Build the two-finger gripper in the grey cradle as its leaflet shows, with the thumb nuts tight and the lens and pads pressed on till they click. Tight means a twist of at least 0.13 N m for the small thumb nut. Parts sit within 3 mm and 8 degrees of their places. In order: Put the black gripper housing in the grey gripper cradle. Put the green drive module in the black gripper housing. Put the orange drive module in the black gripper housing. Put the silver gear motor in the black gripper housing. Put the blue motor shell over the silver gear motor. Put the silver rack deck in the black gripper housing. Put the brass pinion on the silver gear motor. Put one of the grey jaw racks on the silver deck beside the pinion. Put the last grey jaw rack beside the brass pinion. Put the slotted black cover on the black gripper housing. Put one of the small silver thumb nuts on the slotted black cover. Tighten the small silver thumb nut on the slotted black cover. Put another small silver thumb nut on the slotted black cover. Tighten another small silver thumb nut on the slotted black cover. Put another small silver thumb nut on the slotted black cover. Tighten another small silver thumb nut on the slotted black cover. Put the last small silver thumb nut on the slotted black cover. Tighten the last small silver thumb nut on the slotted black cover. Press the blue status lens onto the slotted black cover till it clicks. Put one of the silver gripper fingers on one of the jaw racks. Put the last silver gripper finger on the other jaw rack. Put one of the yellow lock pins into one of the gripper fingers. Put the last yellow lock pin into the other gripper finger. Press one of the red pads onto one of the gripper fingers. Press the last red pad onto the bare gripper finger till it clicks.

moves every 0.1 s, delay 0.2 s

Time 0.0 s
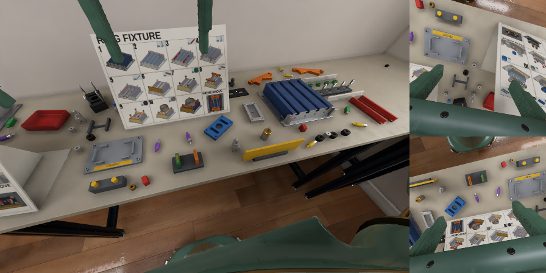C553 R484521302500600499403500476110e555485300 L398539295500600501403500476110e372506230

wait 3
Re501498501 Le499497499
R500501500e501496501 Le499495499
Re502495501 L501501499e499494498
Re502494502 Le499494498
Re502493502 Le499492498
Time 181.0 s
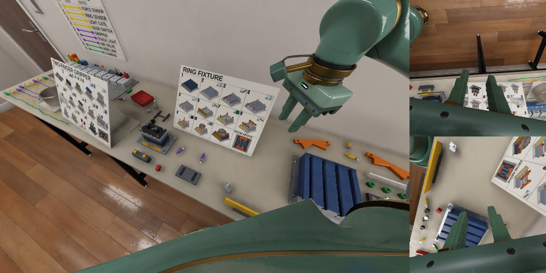C553 R554567309500600500479500598034e620537292 L322565287508597524426489566030e363526219

B499501492
B498503484
B497505475
B496506466
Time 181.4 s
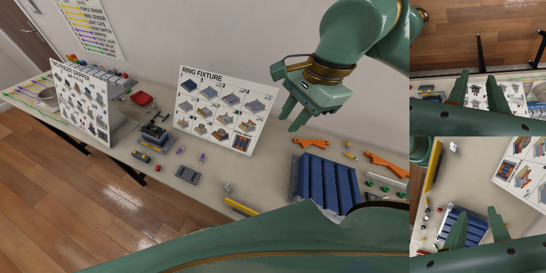C553 R554566309500600500479500598034e620536292 L322565287508597524426490566030e363526219

B495508458
B495509451
B494510444
B493512438
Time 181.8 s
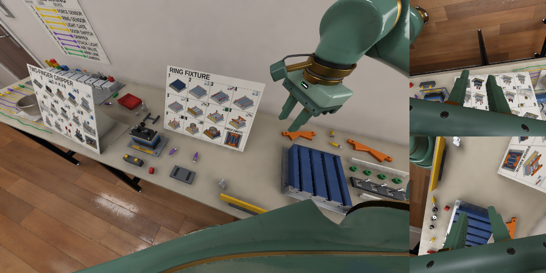C553 R554566309500600500479500598034e620536292 L322565287508597524426490566030e363526219

B493513433
B492514428
B492514424
B492515421
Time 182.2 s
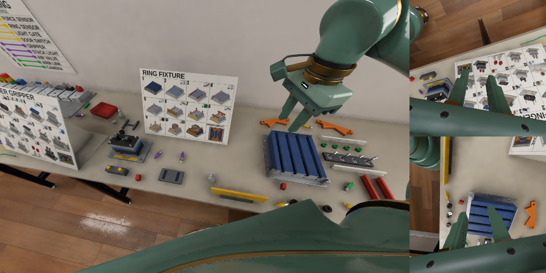C553 R554566309500600500479500598034e620537292 L322565287508597524426490566030e363526219

B491515420
B491515419
B491516419
B491516420
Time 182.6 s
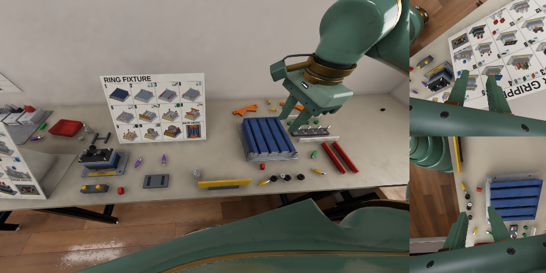C553 R554566309500600500479500598034e622536288 L322565287508597524426490566030e363526222

B492515422
B493514426
B493513430
B493512434
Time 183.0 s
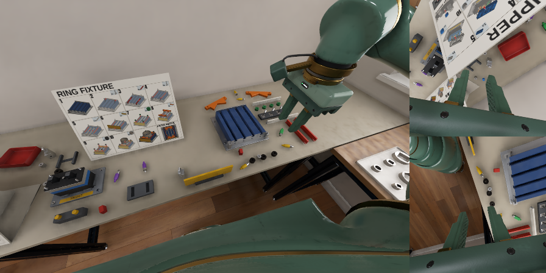C553 R554566309500600500479500598034e620537293 L322565287508597524426490566030e363526219

B493511440
B494510447
B495509454
R500500500 B495507461
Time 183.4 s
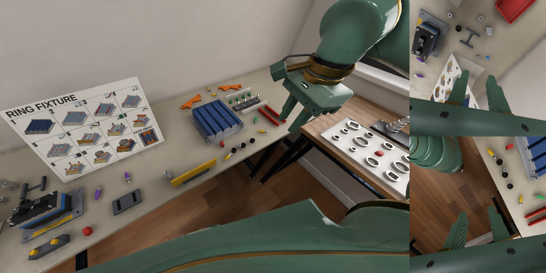C553 R554566309500600500479500598034e620537292 L322565287508597524426490566030e363526219

B496506469
B498504478
B499502486
hold
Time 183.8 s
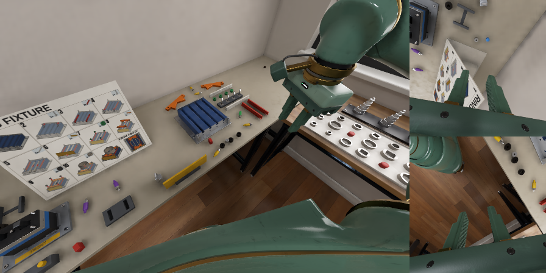C553 R554566309500600500479500598034e620537292 L322565287508597524426490566030e363526219

hold
hold
hold
hold
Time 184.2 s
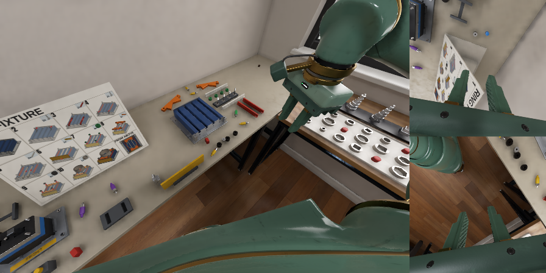C553 R554566309500600500479500598034e620537292 L322565287508597524426490566030e363526219

L500502500
L501512500501498499500
L501525500501495498500
L500536500502493497500
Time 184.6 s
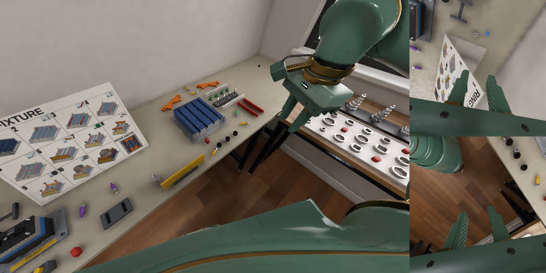C553 R554566309500600500479500598034e620537292 L322566287508597524426490566030e363527219

L501544500503492496500
L501547500503491496500
L501548500503491496500
L502547501503491495500
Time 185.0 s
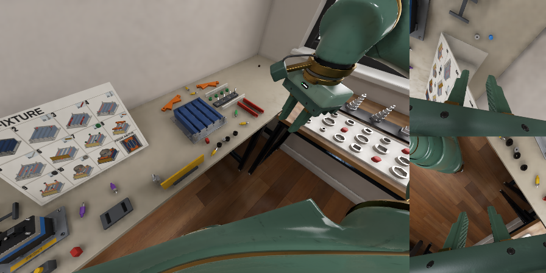C553 R554566309500600500479500598034e620536292 L322583287510595528418492557030e363532216

L501548501503491495500
L500548501504491496500
L501547501504491497500
L501545500503491497500
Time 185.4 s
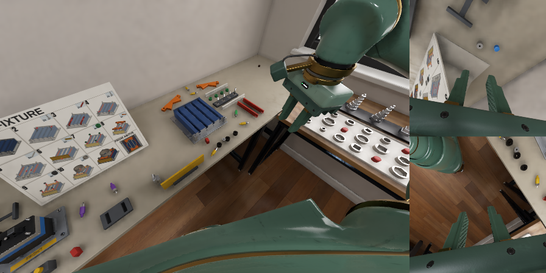C553 R554566309500600500479500598034e620537292 L322605288513594533411496546030e362537216

L500542500502492496500
L500535501502493497500
L500526501502495498500e503514506
L500513500502497499500e501510502
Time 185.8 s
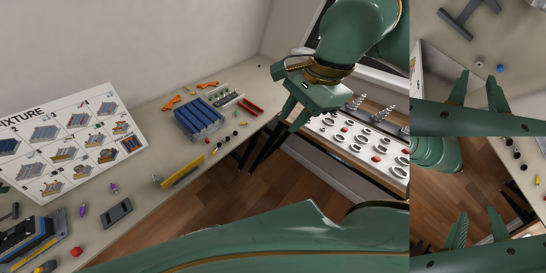C553 R554566309500600500479500598034e620537292 L322624288513592538406499534030e363542221

Le500504499
L500499500
hold
hold
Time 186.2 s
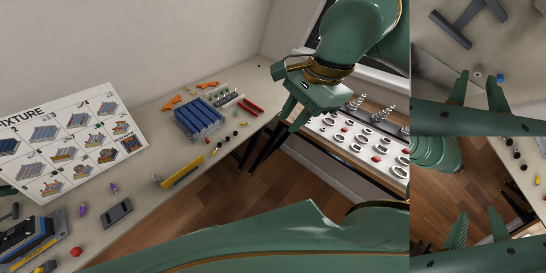C553 R554566309500600500479500598034e620536292 L323629288513590541405500531030e363546222

hold
L501500500
hold
hold
L500499500
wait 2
L501507504
L501514508
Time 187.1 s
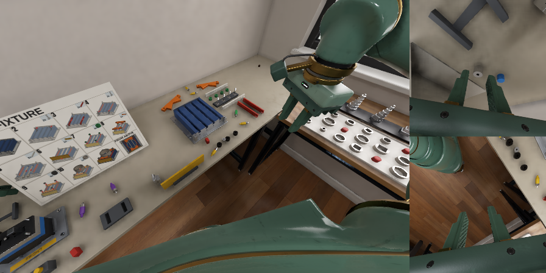C553 R554566309500600500479500598034e620536292 L323629288513591540405500531030e363546222

L502516509499500500500e504515514
L502515508e505515511
L501510503e503510506
hold
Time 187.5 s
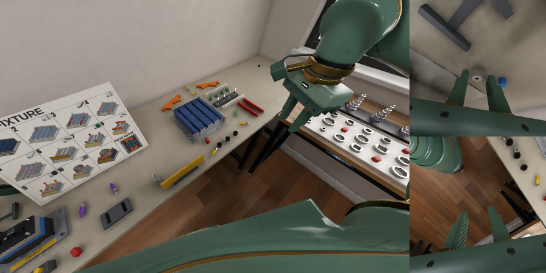C553 R554566309500600500479500598034e620536292 L323634291513591540405500531030e364551227

hold
L500501500500500500470
hold
hold
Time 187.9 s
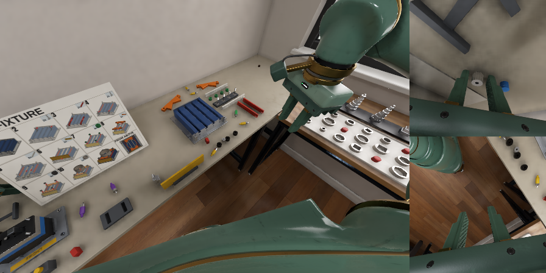C553 R554566309500600500479500598034e620537292 L323636292513591540405500531030e365553228

hold
hold
hold
L501486499
L500471497
